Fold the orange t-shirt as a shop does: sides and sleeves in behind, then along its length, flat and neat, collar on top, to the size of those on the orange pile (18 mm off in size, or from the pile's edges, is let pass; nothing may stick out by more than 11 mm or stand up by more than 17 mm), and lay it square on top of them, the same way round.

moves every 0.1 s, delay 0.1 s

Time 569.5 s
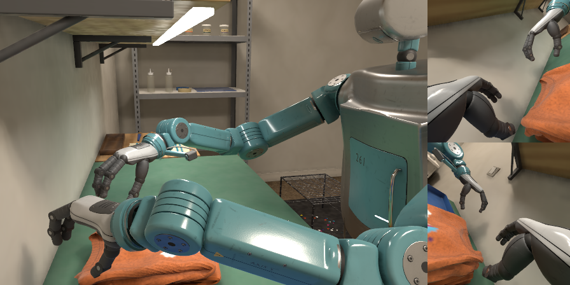C514 R451576422466583456448445435060t515509624i521584625m504584625e532565504 L451576366452584527573555460060t515491624i521416626m504416625e560566342

R498513496 L495513501500502502500
R499513496500499500500 L496514501
R499513497 L497514502
R499512497 L497513502
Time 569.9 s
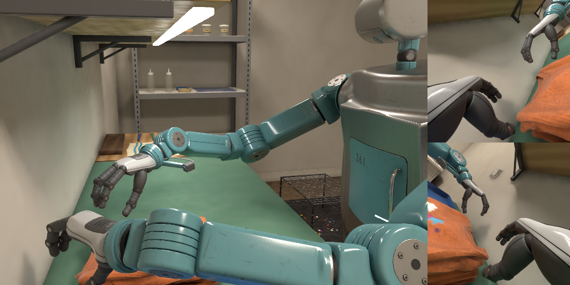C514 R450582421466582454451443434060t515509624i521584625m504584625e533567502 L449582367451582529570557458060t515491624i521416626m504416625e558566345

R499511498 L498512501
R500510498 L498510501
R500508498 L499509501
R500505498 L499505502
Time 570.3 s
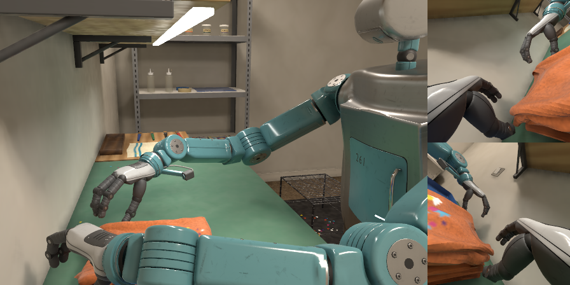C514 R450586420466582454451443434060t515509624i521584625m504584625e534569501 L448587368451582529571557458060t515491624i521416626m504416625e558567347

R501502497 L499502503
R501500497 L499500504
R501500496 L499499505
R501500496 L499500506
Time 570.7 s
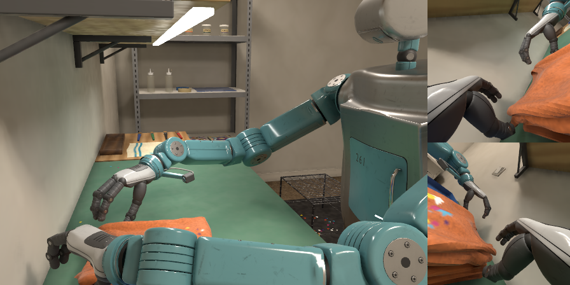C514 R450587419466582454451443434060t515509624i521584625m504584625e534569500 L448588369451582529571557458060t515491624i521416626m504416625e557567348

R501500496 L499500506
R501500495 L499500506
R502500495 L499500506
R502500496 L499501506
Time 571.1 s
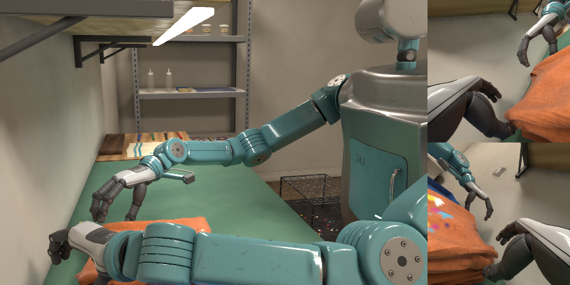C514 R450587417466582454451443434060t515509624i521584625m504584625e534569498 L447588371451582529571557458060t515491624i521416626m504416625e557567349

R501500496 L500501506
R501500496 L500500505
L500500503
R500500501 L500500500
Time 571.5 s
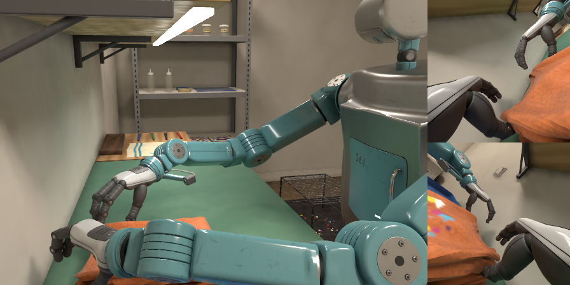C514 R451587415466582454451443434060t515509624i521584625m504584625e534569497 L447588374451582529571557458060t515491624i521416626m504416625e557568350

R499500504 L501500496
R499500506 L502500493t500499500
R500500506 L503500493
R500499506 L503500493
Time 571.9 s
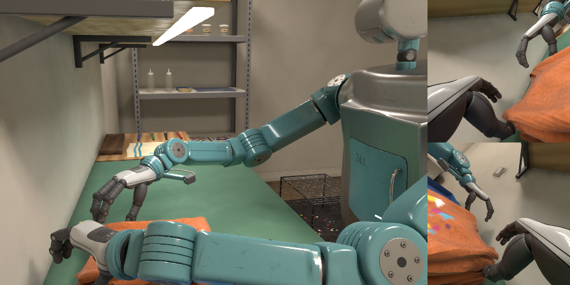C514 R451587417466582454451443434060t515509624i521584625m504584625e534569498 L448588372451582529571557458060t515491624i521416626m504416625e557568349

R499499507 L504499492
R500499507 L506499493
R501497507 L509500495
R501492506 L515499499e515512487
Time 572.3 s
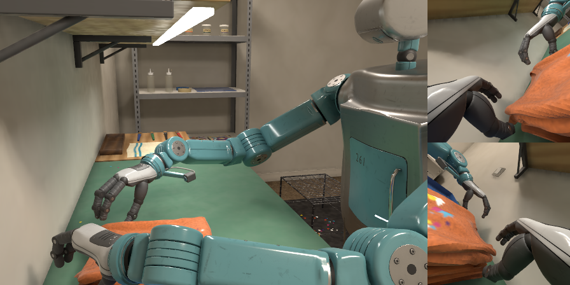C514 R451587420466582454451443434060t515509624i521584625m504584625e534570501 L450587369451582529571557458059t515490624i521416626m504416625e559569347

R500487506 L521499502e520515484
R501482506 L523500505
R502480505500501500500 L521500505
R503482505502503498500 L519500505
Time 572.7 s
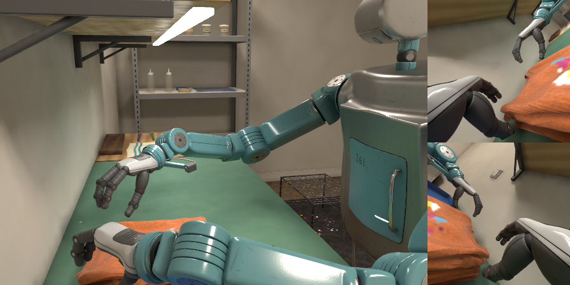C514 R451581422466582454451443434060t515509624i521584625m504584625e534568503 L458587370451582529571557458059t515490624i521416626m504416625e567575341

R503485504504506495500 L516500504
R502486503505509494500 L514501504
R502487503506510493500 L512501504
R503487504506510493500 L510501504
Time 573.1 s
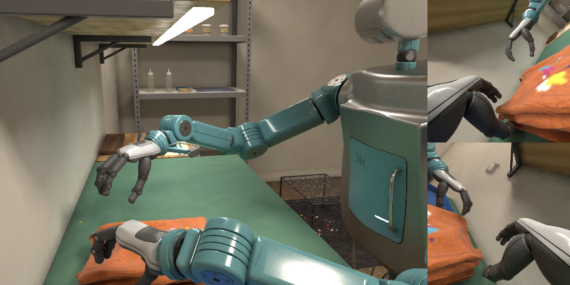C514 R452575424467587462441450437060t515509624i521584625m504584625e532566505 L465587372451582529571557458059t515490624i521416626m504416625e573579338

R503487504506510494500 L508500503
R503489503505510494500 L504500503
R503490503505510494500 L501500503
R503491503505509494500 L499500504
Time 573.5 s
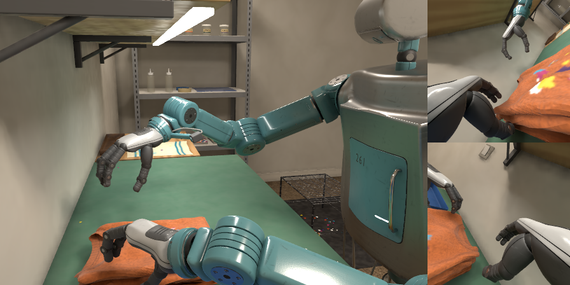C514 R454570426471592474427461443060t515509624i521584625m504584625e530562503 L468587373451582529571557458059t515490624i521416626m504416625e576580337

R502491503505508494500 L499500505
R503493502505508494500 L499500506
R503494502505508494500 L500500506
R502495502504507495500 L500500506
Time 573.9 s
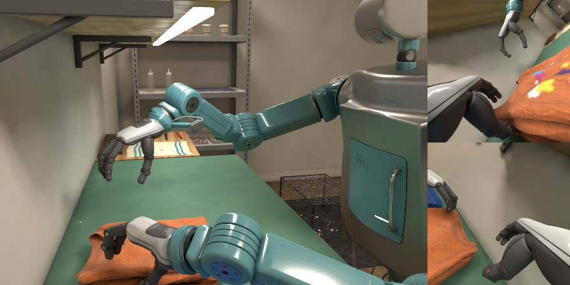C514 R455566428477596484417472451060t515509624i521584625m504584625e528558500 L468587375451582529571557458059t515490624i521416626m504416625e575581338

R502496502504506496500 L499500505
R502497501503505497500 L499500505
R502498501503504497500 L499500503
L500500502
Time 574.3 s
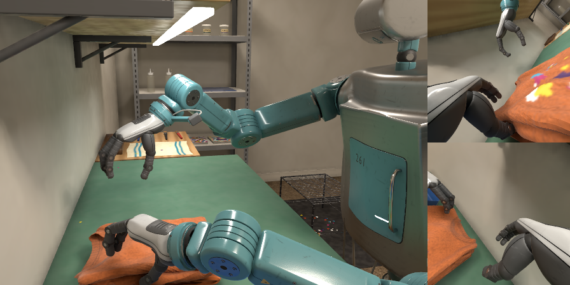C514 R456565429482598491412479457060t515509624i521584625m504584625e526554497 L468587377451582529571557458059t515490624i521416626m504416625e575581339

R501499500
R500500500
hold
hold
L500500498
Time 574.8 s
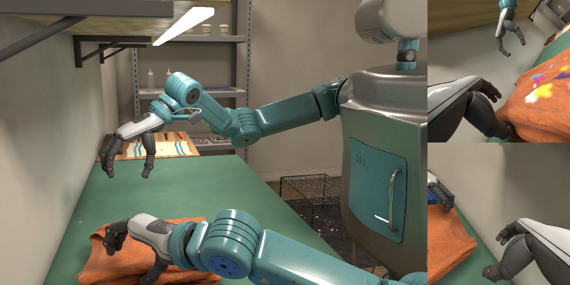C514 R456564429483598492411481458060t515509624i521584625m504584625e526553496 L468587378451582529571557458059t515490624i521416626m504416625e575581340

L501500496
R500500500500501500500 L502500494
L502500494
L502499494
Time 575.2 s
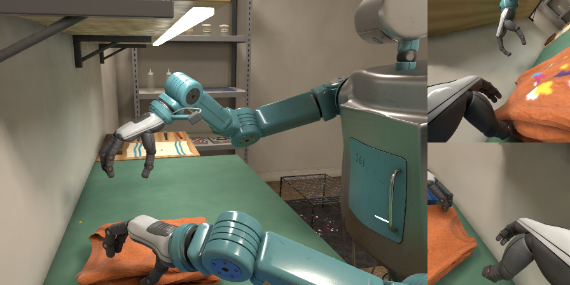C514 R456564429483598492411481458060t515509624i521584625m504584625e526553496 L468587376451582529571557458059t515490624i521416626m504416625e575581339

L502499494
L502498494
L502496494
L503489494
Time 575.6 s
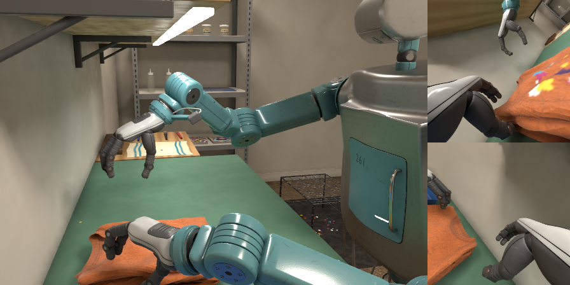C514 R456564429483598492411481458060t515509624i521584625m504584625e526553496 L469587373451582529571557458059t515490624i521416626m504416625e576581337

L503483494
L502480495
L501480496500499499500
L500481498499495495500
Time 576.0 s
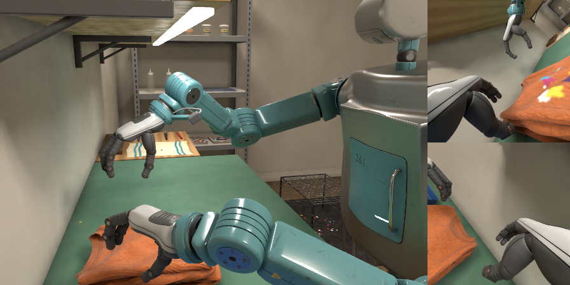C514 R456564429483598492411481458060t515509624i521584625m504584625e526553496 L470580371451582529571557458059t515490624i521416626m504416625e576579335

L499484499497490491500
L498484500497487489500
L497485499497486489500
L497487499497487489500
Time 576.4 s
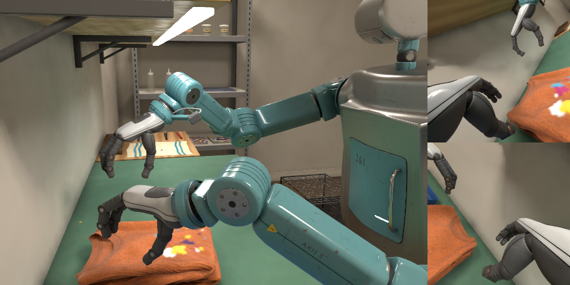C514 R456564429483598492411481458060t515509624i521584625m504584625e526553496 L470573370459589519583545468059t515490624i521416626m504416625e571574335

L497488499497488490500
L497489499497488490500
L496490499497489491500
L496491500497490492500
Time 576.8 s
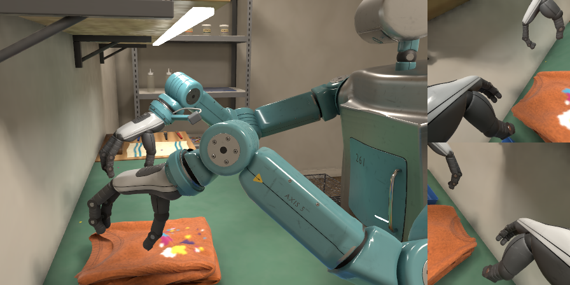C514 R456564429483598492411481458060t515509624i521584625m504584625e526553496 L469568369470595508593531482059t515490624i521416626m504416625e564568338

L497493500497491493500
L497494500498492493500
L498495499498494494500
L499497500499497497500
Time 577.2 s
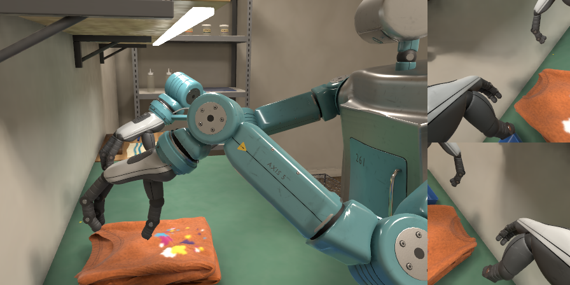C514 R456564429483598492411481458060t515509624i521584625m504584625e526553496 L468565369480598502598520494059t515490624i521416626m504416625e558562342

L500500500
hold
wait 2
R504500501t500495500i500505500m500506500 L503499500t500506500i500495500m500494500
R507499501t500490500i500511500m500511500 L507499500t500511500i500489500m500488500
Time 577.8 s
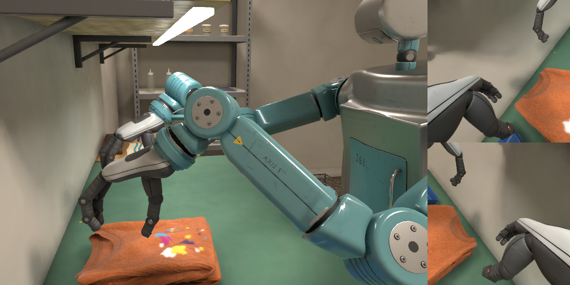C514 R456564429483598492411481458060t515509624i521584625m504584625e526553496 L468565368481598501598519495059t515490624i521416626m504416625e556561342

R510498502t500485500i500514500m500516500e500500507 L510498501t500516500i500486500m500484500
R511498503500500499500t500483499i500516499m500517500 L512498501t501516499i500483499m500483500
R513498503 L514498501500500499500t500512498m500488500
R514498503i500506499m500507500 L515498501
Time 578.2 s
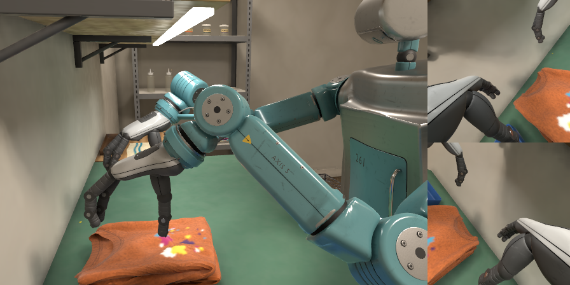C514 R460564430483598492411481458090t515494624i521600625m504600625e526554498 L471564369481598501598519495090t515506624i521401625m504400625e558562341

R515498504 L515497501t500503499
R516498504t500499500 L516497501
R516498504 L517497501
R516498504501500499500 L516497501500500499500
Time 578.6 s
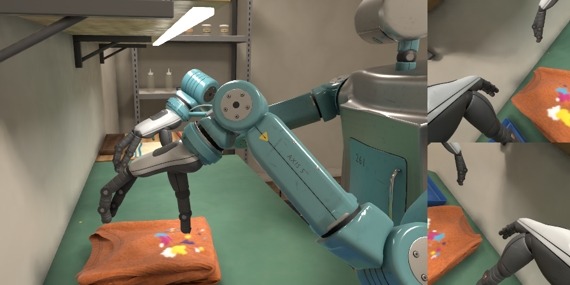C514 R467563431483598492411481458096t515488623i521605624m504606626e527556501 L478563369482598501598518495096t515512623i521395624m504394625e560564339

R515498503 L516498501
R514498503 L515498501
R513498503 L514498501
R512498503 L513497501
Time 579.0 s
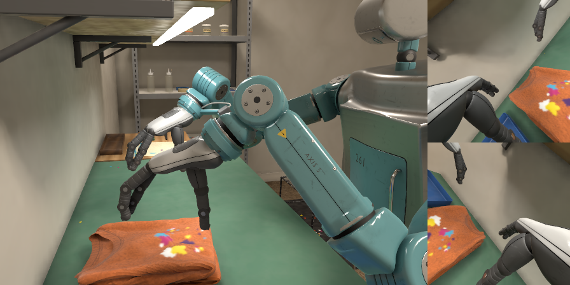C514 R473562433484598493411482458096t515488623i521605624m504606626e528557504 L485562369482598501598518495096t515512623i521395624m504394625e563566337

R511499503 L511498501
R508499502 L508499501
R504499501 L504499500
hold
